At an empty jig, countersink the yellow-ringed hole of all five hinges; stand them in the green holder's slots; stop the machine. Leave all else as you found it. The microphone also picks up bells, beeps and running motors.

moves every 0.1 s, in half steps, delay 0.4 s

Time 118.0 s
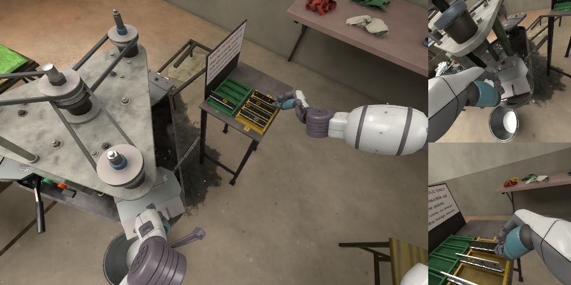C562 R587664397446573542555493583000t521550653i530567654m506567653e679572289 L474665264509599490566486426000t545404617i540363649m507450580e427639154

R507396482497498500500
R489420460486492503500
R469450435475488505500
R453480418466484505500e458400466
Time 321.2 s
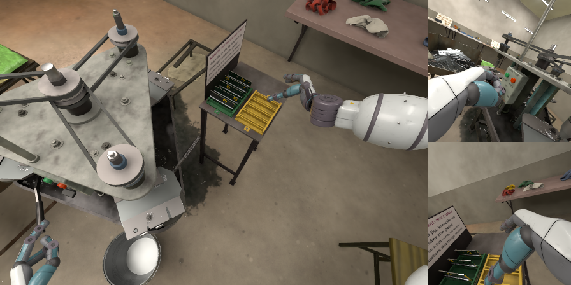C562 R584644400445567550561492579119t522486652i530626655m505630654e680569286 L409660256534550580587515454000t545404617i540364649m507450580e432650087

hold
hold
hold
hold
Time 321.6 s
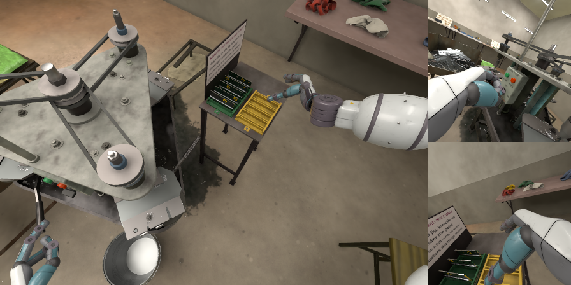C562 R584644400445567550561492579119t522486652i530626655m505630654e680569286 L409660256534550580587515454000t545404617i540364649m507450580e432650087

hold
hold
hold
hold
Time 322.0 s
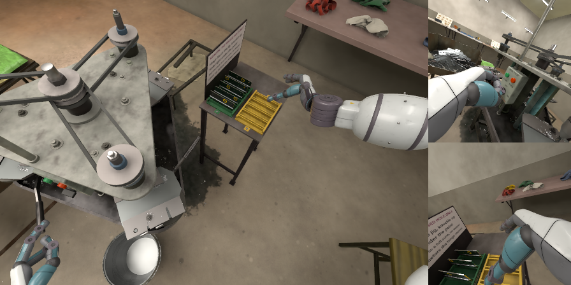C562 R584644400445567550561492579119t522486652i530626655m505630654e680569286 L409660256534550580587515454000t545404617i540364649m507450580e432650087

hold
hold
hold
hold
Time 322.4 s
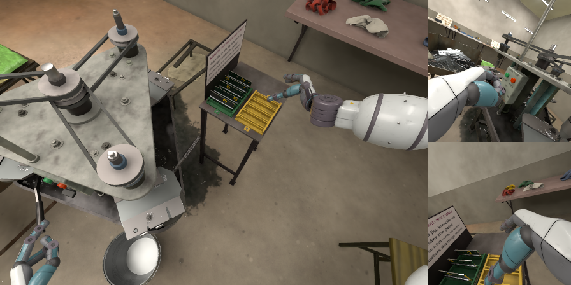C562 R584644400445567550561492579119t522486652i530626655m505630654e680569286 L409660256534550580587515454000t545404617i540364649m507450580e432650087

hold
hold
hold
hold
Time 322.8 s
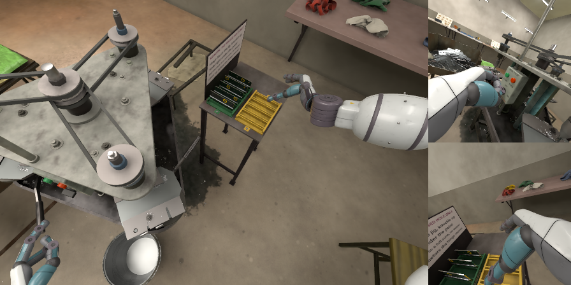C562 R584644400445567550561492579119t522486652i530626655m505630654e680569286 L409660256534550580587515454000t545404617i540364649m507450580e432650087

hold
hold
hold
hold
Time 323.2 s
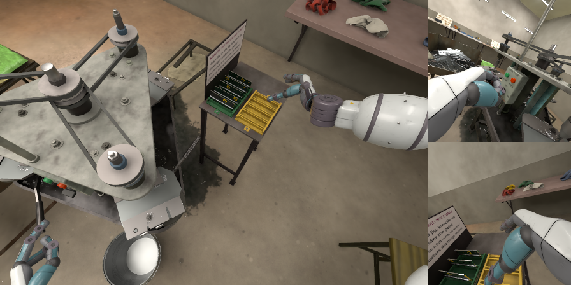C562 R584644400445567550561492579119t522486652i530626655m505630654e680569286 L409660256534550580587515454000t545404617i540364649m507450580e432650087

hold
hold
hold
hold
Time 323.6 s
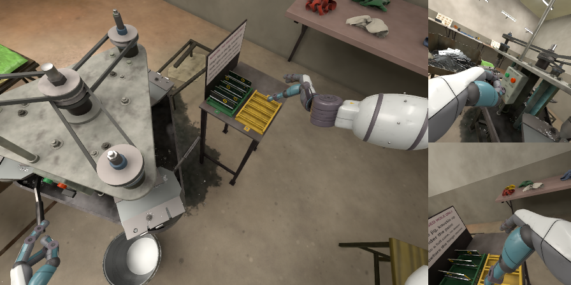C562 R584644400445567550561492579119t522486652i530626655m505630654e680569286 L409660256534550580587515454000t545404617i540364649m507450580e432650087

hold
hold
hold
hold
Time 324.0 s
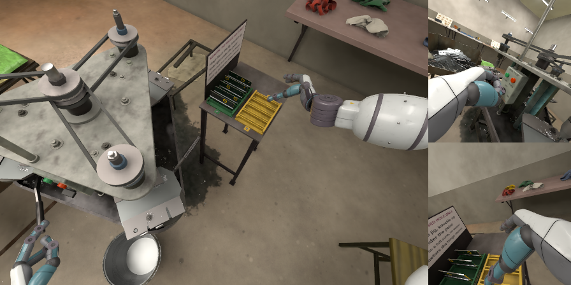C562 R584644400445567550561492579119t522486652i530626655m505630654e680569286 L409660256534550580587515454000t545404617i540364649m507450580e432650087

hold
hold
hold
hold
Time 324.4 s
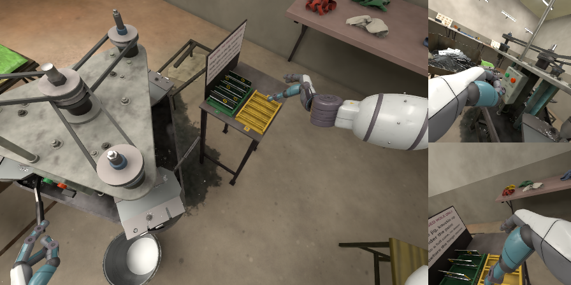C562 R584644400445567550561492579119t522486652i530626655m505630654e680569286 L409660256534550580587515454000t545404617i540364649m507450580e432650087

hold
hold
hold
hold
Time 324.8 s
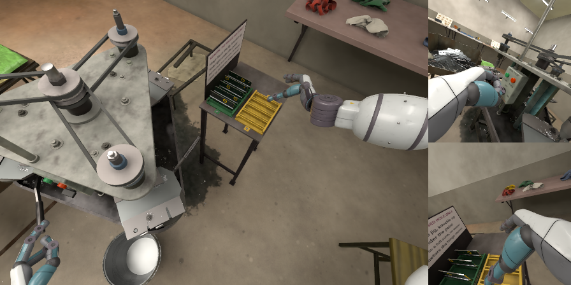C562 R584644400445567550561492579119t522486652i530626655m505630654e680569286 L409660256534550580587515454000t545404617i540364649m507450580e432650087

hold
hold
hold
hold
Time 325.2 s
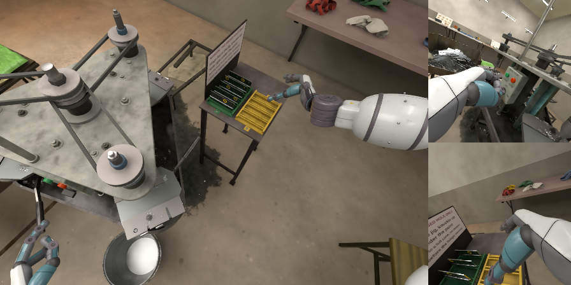C562 R584644400445567550561492579119t522486652i530626655m505630654e680569286 L409660256534550580587515454000t545404617i540364649m507450580e432650087

hold
hold
hold
hold
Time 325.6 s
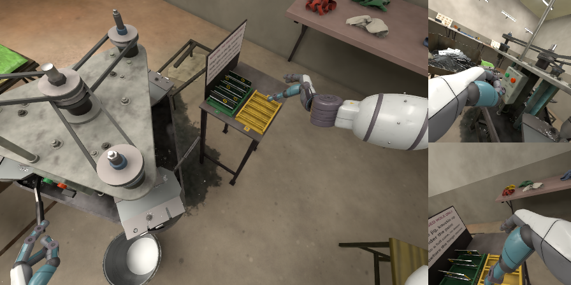C562 R584644400445567550561492579119t522486652i530626655m505630654e680569286 L409660256534550580587515454000t545404617i540364649m507450580e432650087

hold
hold
hold
hold
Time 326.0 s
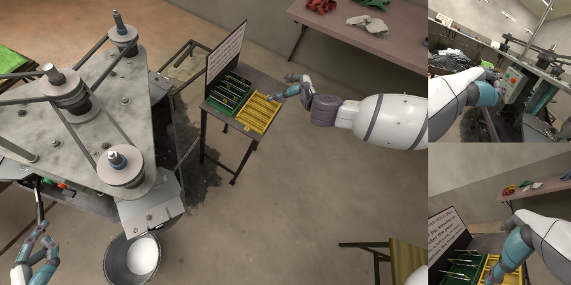C562 R584644400445567550561492579119t522486652i530626655m505630654e680569286 L409660256534550580587515454000t545404617i540364649m507450580e432650087

hold
hold
hold
hold
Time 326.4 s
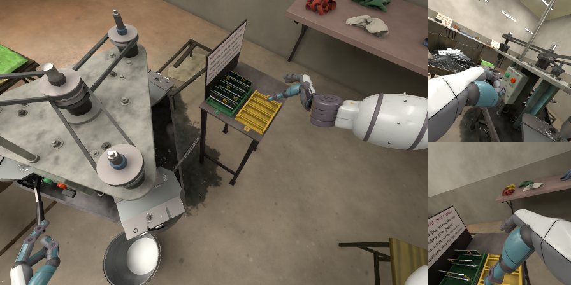C562 R584644400445567550561492579119t522486652i530626655m505630654e680569286 L409660256534550580587515454000t545404617i540364649m507450580e432650087

hold
hold
hold
hold
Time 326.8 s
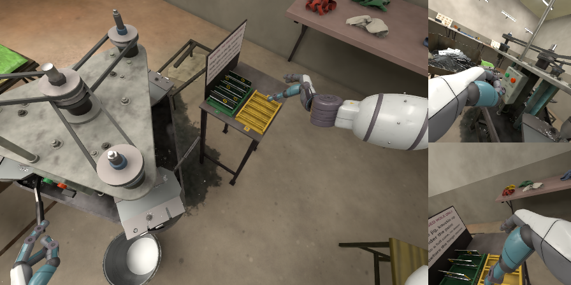C562 R584644400445567550561492579119t522486652i530626655m505630654e680569286 L409660256534550580587515454000t545404617i540364649m507450580e432650087

hold
hold
hold
hold
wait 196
done
